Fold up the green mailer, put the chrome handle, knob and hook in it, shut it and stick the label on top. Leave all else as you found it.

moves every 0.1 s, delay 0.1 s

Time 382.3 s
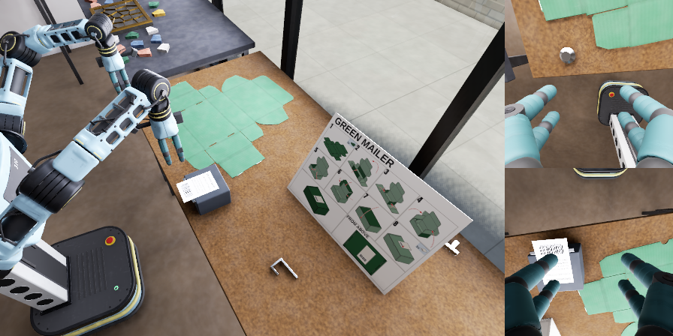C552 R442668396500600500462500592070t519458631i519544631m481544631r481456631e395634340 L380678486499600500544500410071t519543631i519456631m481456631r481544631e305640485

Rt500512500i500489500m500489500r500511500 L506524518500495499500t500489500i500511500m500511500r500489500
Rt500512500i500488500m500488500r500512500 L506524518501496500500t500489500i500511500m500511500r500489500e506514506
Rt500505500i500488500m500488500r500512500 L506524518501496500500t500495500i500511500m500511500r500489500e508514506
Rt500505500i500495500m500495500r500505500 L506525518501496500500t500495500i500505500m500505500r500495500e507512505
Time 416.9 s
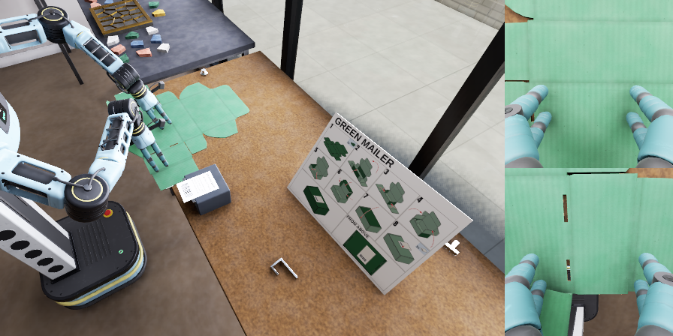C552 R413706425514599508551500414111t519434631i519566631m481566631r481436632e404653344 L408708477526595515551500414095t519556631i519444631m481444631r481557631e333630506

R501500498
R515499486
R526498474
R529497461 Lr500504500
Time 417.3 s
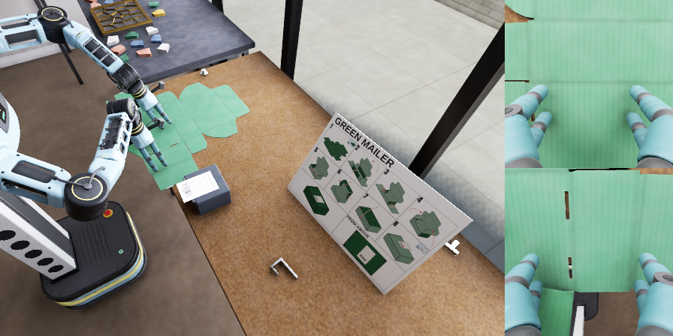C552 R414706424513599508551500414111t519434631i519566631m481566631r481432630e404652344 L408708477526595515551500414095t519556631i519444631m481444631r481557631e333630506

R526496453r500500501
R517497463500500500500r500501501
Rr500502501 Lm500505503r500503500
hold
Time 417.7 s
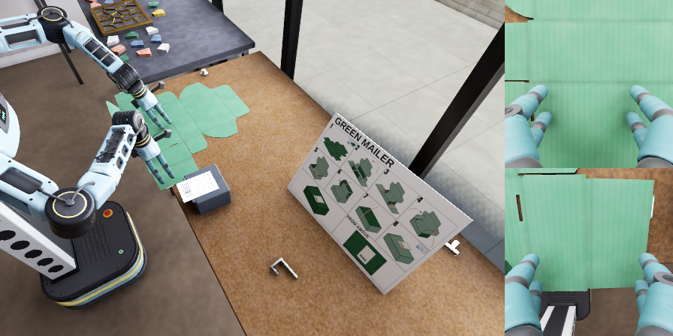C552 R422705410513599508551500414111t519434631i519566631m481566631r481432631e402648332 L409708477526595515551500414095t519556631i519444631m481444631r481556631e333630506

R501500500r500502500
Rr500501500 Lm500505502r500504499
hold
hold
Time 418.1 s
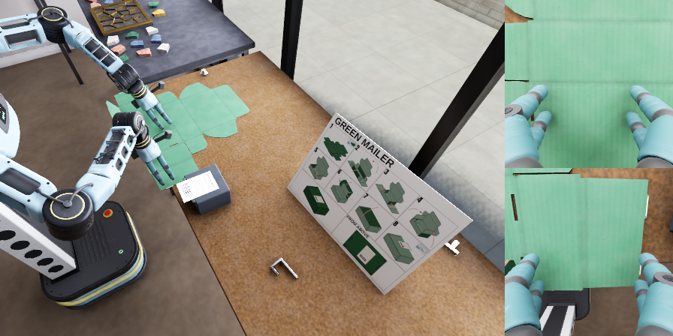C552 R422705409513599508551500414111t519434631i519566631m481566631r481434631e402647330 L409708477526595516551500414095t519556631i519444631m481443632r481556631e333630506

hold
R509498504505502504500t500512500i500487500m500488500r500512500 L497508501m500506501
R518495507510504509500 L495502500
R525493508515506512500t500511500i500488500m500488500r500511500 L486498494
R527491509516507512500t500511500i500489500m500489500r500511500 L477495487499500500500
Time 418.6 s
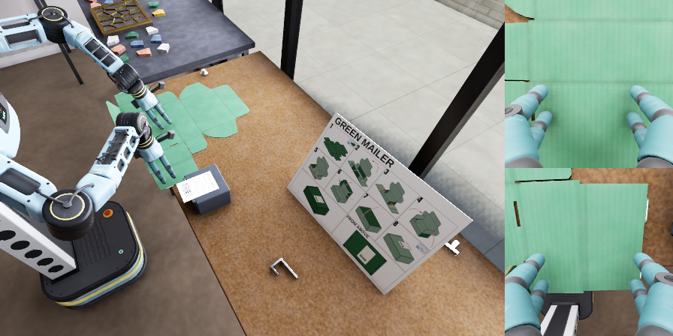C552 R424704411509599512549506413098t519443632i519558631m481558631r481442632e402647330 L408708477526595516551501414095t519556631i519444631m481444632r481558631e333630506

R527490510517507512500t500511500i500488500m500489500r500511500 L467494481m500504501r500500501
R528489513518507511500t500511500i500488500m500489500r500511500e502499504 L463495478498500502500m500500499r500497501e493492509
R531489516519507510500t500510500i500489500m500489500r500511500 L462497477m500496499
R535489519519507509500t500504500i500495500m500496500r500504500 L464499477498500503500r500497500
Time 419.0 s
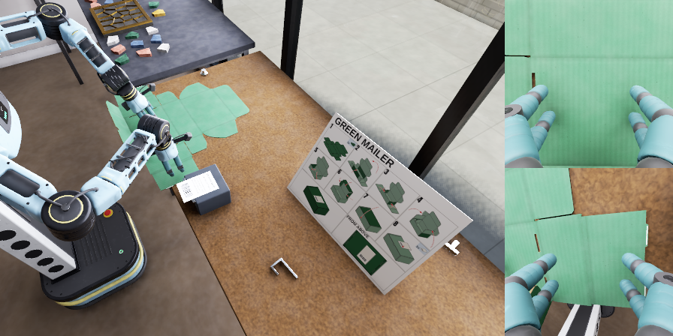C552 R434701414496595531540529413072t519456631i519545631m481546631r481454631e401647329 L399707471526595515551500414095t519556631i519444631m481448632r481559631e330628509

R536490521519507508500t500504500i500495500m500496500r500504500 L470504482
R536490522519508508500t500500499i500499500m500499500r500501500 L479508488
R536490523519508507500t500506499i500491499m500491499r500509499 L488510494
R536490523519508507500t500501500i500499500m500497500r500503500 L494509497
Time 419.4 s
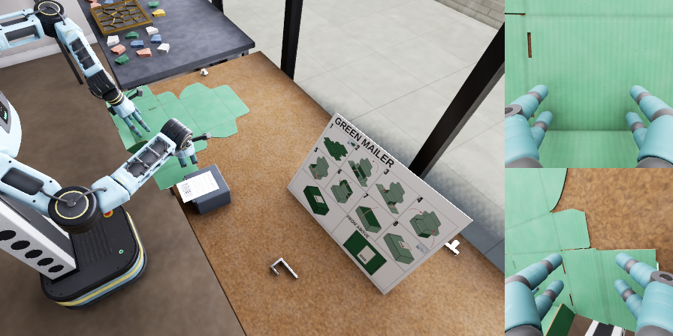C552 R446697422490585551528552419060t519462631i519538631m481540631r481460631e403648334 L389708465524596514551500414095t519556631i519444631m481445631r481556631e329627511

R536491523519508507500t500506500i500491499m500492499r500508499 L497507499
R535493523518507507500t500498500i500502500m500501500r500499500 L498507500
R529501522516506506500 L498506501
R521511520512505505500t500497500 L498506501
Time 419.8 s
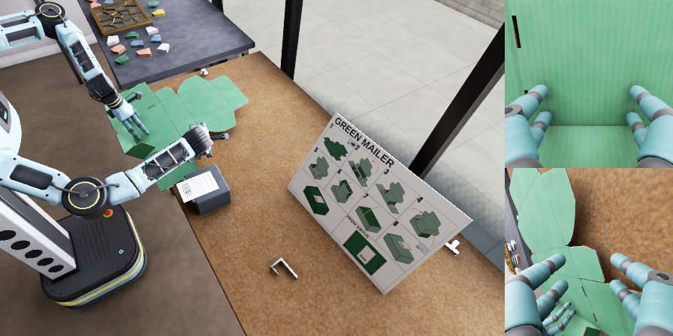C552 R459694430487571569516571431050t519466631i519533631m481534631r481466631e405651345 L388710464523596514551500414095t519556631i519444631m481444631r481556631e329629510

R510522515508504503500 L498506501
R502526511 L499507501
R497520508
R495511509 Lm500501500
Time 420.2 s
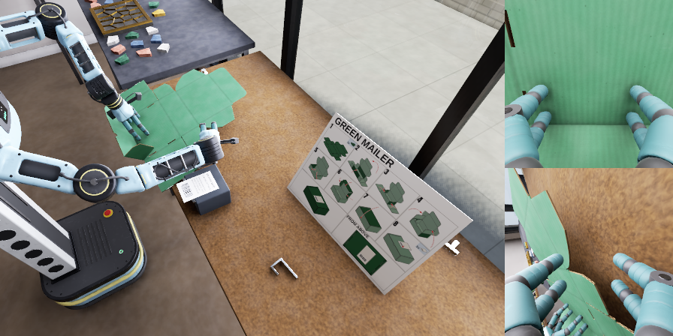C552 R464699435487561578509579439057t519463631i519536631m481537631r481463631e405654356 L388711464523596514551500414096t519556631i519444631m481443631r481556631e329629510

R492504514
R489501519
R486500522
R486500522 L499506501
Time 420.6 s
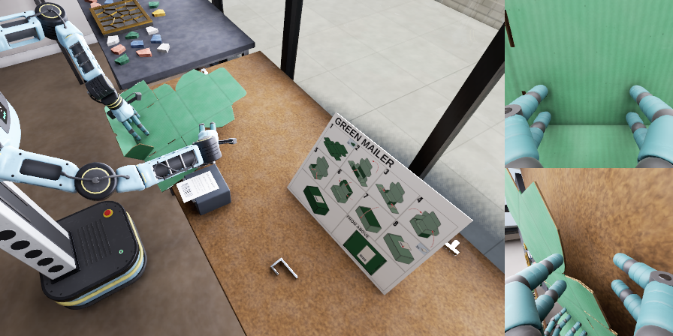C552 R462702439488561578509579439057t519463631i519536631m481537631r481463631e404655358 L388711464524596514551500414096t519556631i519444631m481443631r481556631e329629510

R490500516 L499504501r500499501
R494500509 L499501501t499501500
L499498501m500502501
L500494502t500501500
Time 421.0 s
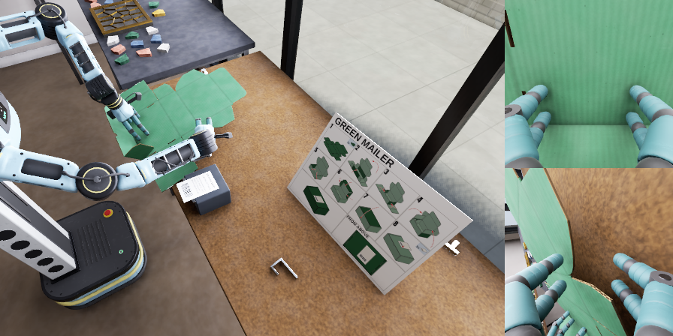C552 R459702445488562578509579439057t519463631i519536631m481537631r481463631e403657359 L388711464523596513551500414096t519556631i519444631m481443631r481556631e329629510

L505489508502500497500t500500499
L514485517505500493500r500499500
L526488528507500488500
L534494534509500486500t500500501m500499500
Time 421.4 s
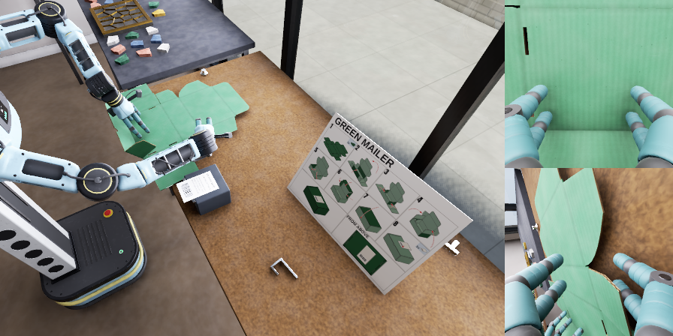C552 R459702445488561578509579439057t519463631i519536631m481537631r481463631e403657358 L390708466526595515550500414096t518556631i519444631m481445632r481556632e328627511

L528499527507500489500t500500501
hold
Lr500501500
L500499501
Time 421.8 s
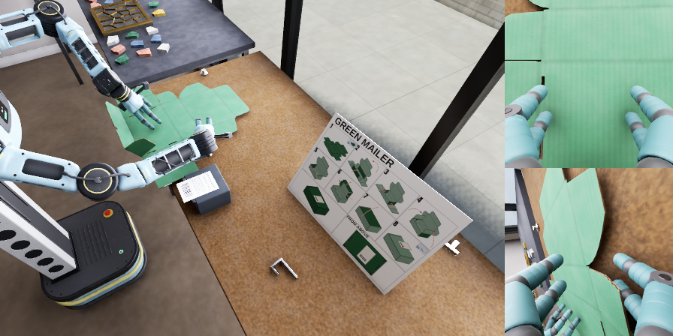C552 R459702445488561578509579439057t519463631i519536631m481537631r481463631e403657358 L400706475537590522550500414096t518556631i519444631m481444632r481556631e328627512

Rm500499500 L499499501
hold
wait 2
R497498499
R497497499 L498500501
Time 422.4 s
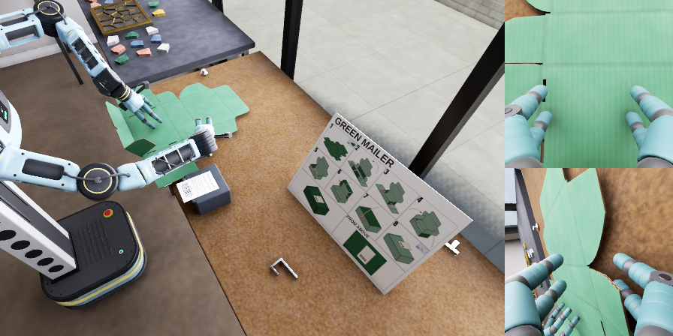C552 R459702445488561578509579439057t519463631i519536631m481537631r481463631e403657358 L400706476538590523550500414096t518556631i519444631m481444632r481557631e328627512

hold
Lr500499500
L499500500
hold
Rm500498500
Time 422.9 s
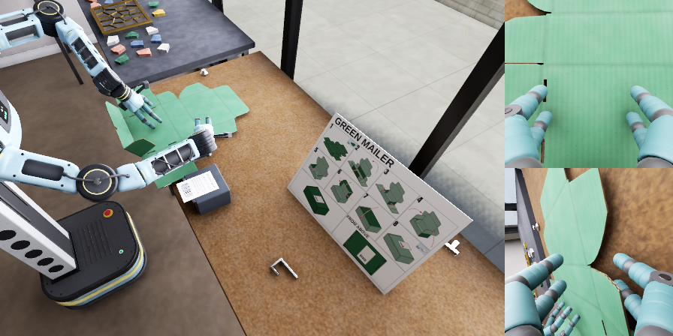C552 R458702445488561578509579439057t519463631i519536631m481537631r481463631e403657357 L400706476538590522550500414096t518556631i519444631m481444632r481557631e327627512

Lt500501500i500499500m500499500r500501500
R498499500 Lt500510498i500490498m500490498r500509498
Lt500523492i500476492m500476492r500523492
Lt500531486i500467485m500467485r500532485
Lt500527484i500470483m500470483r500530483
Lt500517488
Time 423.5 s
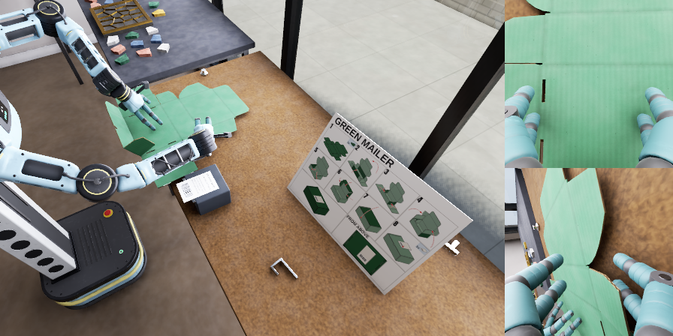C552 R458702445488561578509579439057t519463631i519536631m481537631r481463631e403657357 L400706476538590523550500414112t518578625i519424626m481424626r481575626e327627512

hold
Li500497497
hold
L501503501
Rm500500501 L504511502500499499500
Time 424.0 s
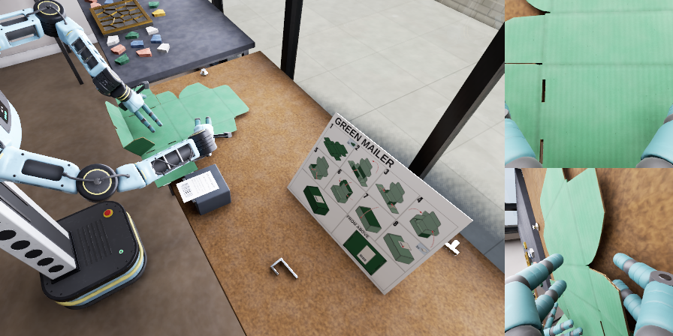C552 R458702445488561578509579439057t519463631i519536631m481537631r481463631e403657357 L400706476538590523550500414112t518595613i519406613m481406613r481594613e328627512

L507518502
L505520501
Rm500499500 L502518500499500500500
Rm500499499 L499516500
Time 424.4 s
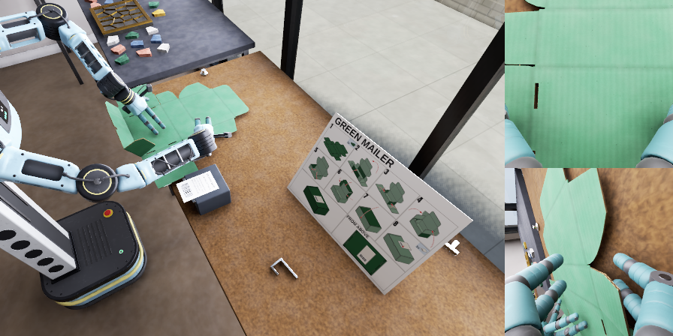C552 R458702445488561578509579439057t519463631i519536631m481538632r481463631e403657357 L402711476538590523551500414112t518595613i519406613m481406613r481594613e329630510

R497498500499499497500 L498514500
R495497502498497490500e502497491 L498513501
R493496505495495484500 L498513501m500503503
R491493508491493482500 Lm500504503
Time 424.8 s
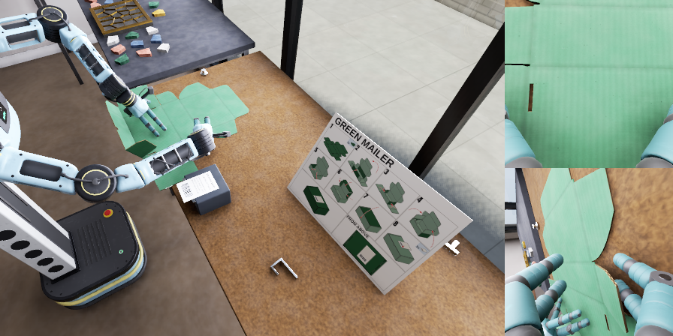C552 R457701445489562577513578439057t519463631i519536631m481538631r481463631e403657356 L403713476538590521551499414112t518595613i519406613m481403610r481595612e329631510

R489491511487492484500 Lm500506504
R490490514483492486500 Lm500507506
R490490515481493488500m500498500 Lm500506505
R491490516480493489500m500497500 Lm500506504r500498502
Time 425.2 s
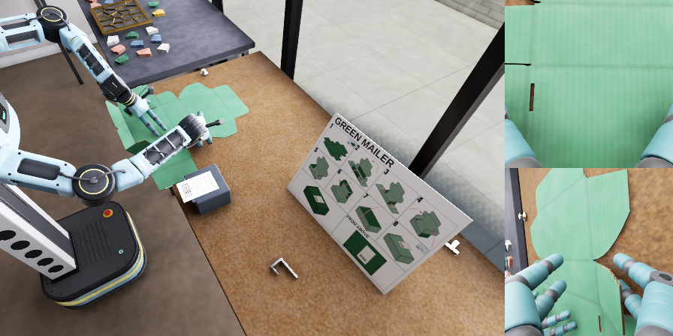C552 R454699448496573568533565431057t519463631i519536631m481538631r481463631e405653355 L402713477537590522551500414112t518595613i519406613m481404611r481596611e329631510

R490491517479494489500
R489494517479495488500 Lm500507505r500497503
R488495518480496486500
R487497519481497486500m500497500 Lr500495504
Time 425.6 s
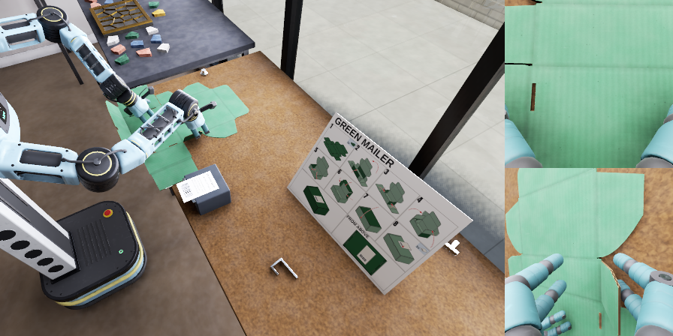C552 R451697453503587548545542421057t519463631i519536631m481538631r481463631e408647363 L402713477536590523552501414112t518595613i519406613m481405612r481597610e330631509

R487499520482498486500 Lr500495505
R485502523484499486500 Lr500494505
R484505526487501486500m500497500
R484507527490503487500 Lm500507505r500494506
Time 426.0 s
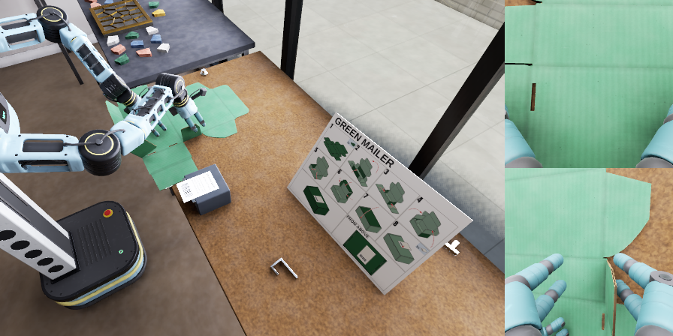C552 R447696459517594529553517417057t519463631i519536631m481538631r481463631e407643373 L402713477536590522552501414112t518595613i519406613m481405612r481597611e330631509

R485510526492503489500 Lr500494505
R487514523
R488517519 Lr500492507
R489519517500501499500e490503519
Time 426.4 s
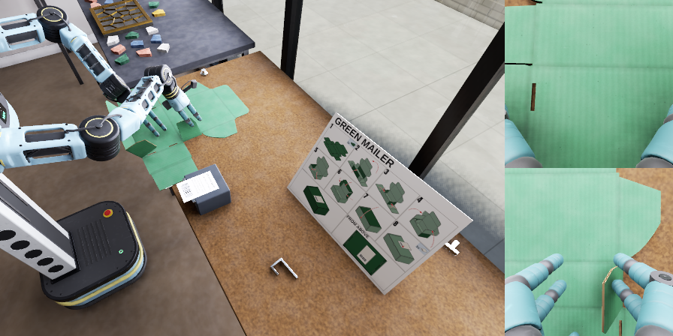C552 R442699467530593519552500414057t519463631i519536631m481537631r481463631e404643384 L402713477536590522551500414112t518595613i519406613m481405612r481596611e330631509

R491517514 Lr500492506
R495512509m500497499 Lm500508505
R498506503500500500500 Lr500492507
Lm500508506r500492506
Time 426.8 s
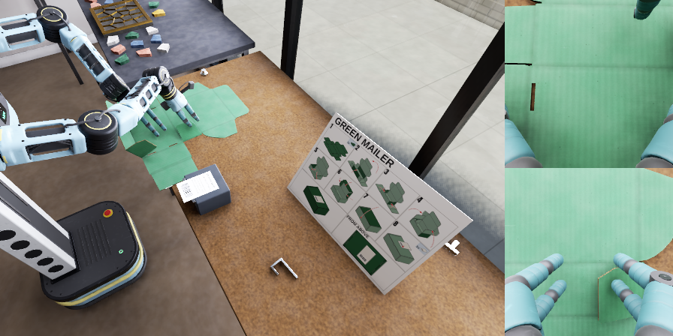C552 R439705472531593518551500414057t519463631i519536631m481536631r481463631e400644390 L402713477537590522551500414112t518595613i519406613m481405612r481595612e329631510

Rm500499500
hold
Rm500500501 Lm500509506
Lr500492506
R501501500m500501501
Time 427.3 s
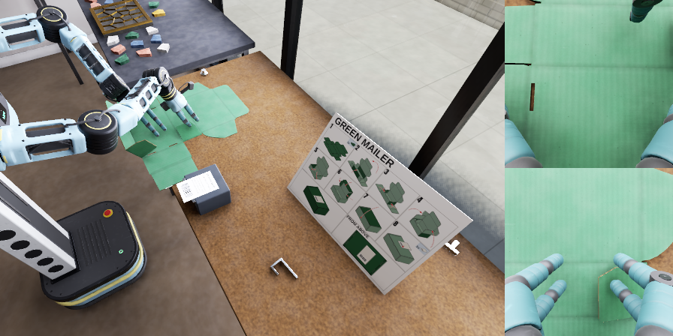C552 R439705472531593518551500414057t519463631i519536631m481535631r481463631e400644390 L402713477537590522551500414112t518595613i519406613m481404612r481595612e329631510

R503502500
Rm500502500 Lm500510507r500491507
hold
hold
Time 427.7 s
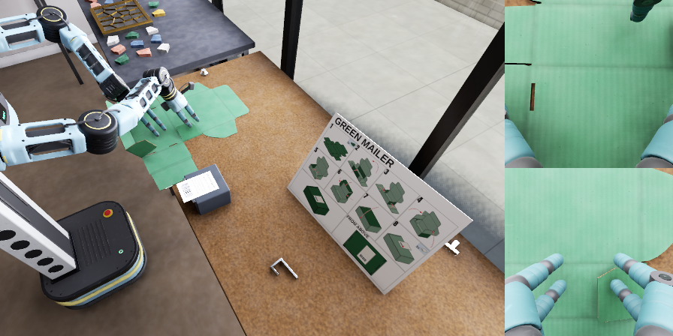C552 R440705472531593518551500414057t519463631i519536631m481536631r481463631e400644390 L402713477537590522551500414112t518595613i519406613m481405612r481595612e329631510

hold
R505492493t500512500i500488500m500488500r500512500
R510483485499500501500 Lm500511507
R515479478499500502500t500512500i500488500m500488500r500512500
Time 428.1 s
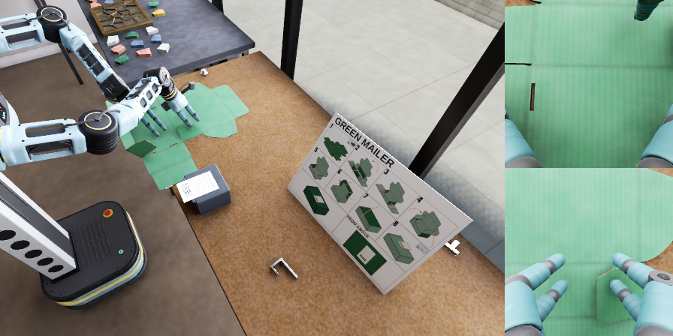C552 R440704471531593518551500414047t519468631i519532631m481532631r481468631e401644390 L402713477537590522551500414112t518595613i519406613m481405612r481595612e329631510

R517482474498500504500t500511500i500488500m500488500r500512500 Lm500511508
R518489472497500505500t500505499i500492498m500492498r500508498
R516494470496500506500t500507498i500490497m500489497r500511497 Lr500490507
R507499469496500506500t500507498i500489497m500489497r500511497
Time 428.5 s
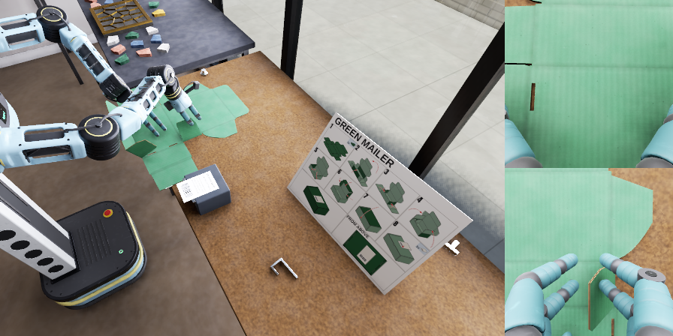C552 R445698463527595516551500414023t519480631i519519630m481520631r481480630e405642383 L402713477537590522551500414112t518595613i519406613m481405612r481595612e329631510

R496501469497500505500t500507498i500490497m500490497r500510497
R487503469497500504500t500499502i500502502m500503502r500498502 Lm500512508
R484504470497500504500t500504500i500495499m500494499r500506499e507501470 Lr500491507
R482505471497501504500t500497502i500507503m500506503r500494503
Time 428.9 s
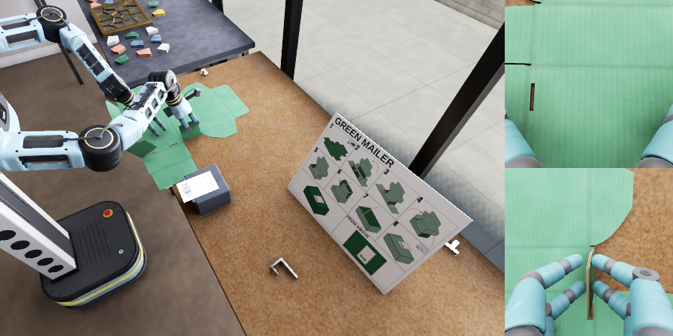C552 R444698452523597513551499414011t519485630i519512629m481513629r481488629e407642374 L402713476537590521551500414112t518595613i519406613m481405612r481594613e329631510

R483504473498500504500i500505502
R488503481498500503500t500496501
R494502490
Lm500512509
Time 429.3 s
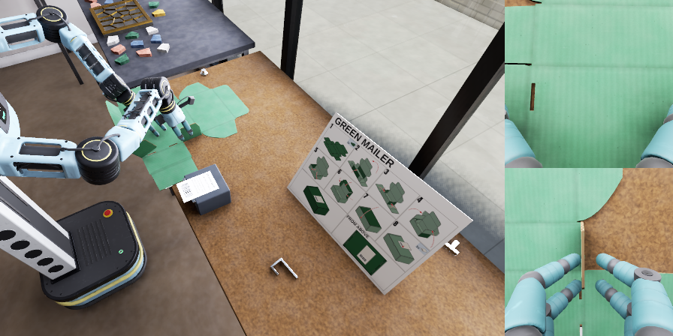C552 R439699444519597511551499414017t519483631i519517631m481516631r481484631e409643364 L402713476537590522551500414112t518595613i519406613m481405612r481595612e329631510

Lr500490508
Lm500513509
hold
R499500500t500505500i500496500m500495500r500505500
R498500501500501501500
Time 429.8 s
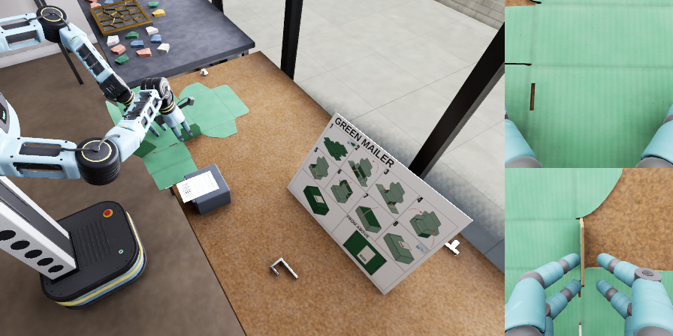C552 R439699443519598510551499414018t519482631i519517631m481517631r481483631e409643364 L402713477537590522551500414112t518595613i519406613m481405612r481595612e329631510

R498500501t500505500i500495500m500494500r500505500
Rt500505500i500495500m500494500r500505500 Lr500489508
Rt500505500i500496500m500495500r500505500 Lm500514509
R500501500t500505500i500495500m500494500r500505500
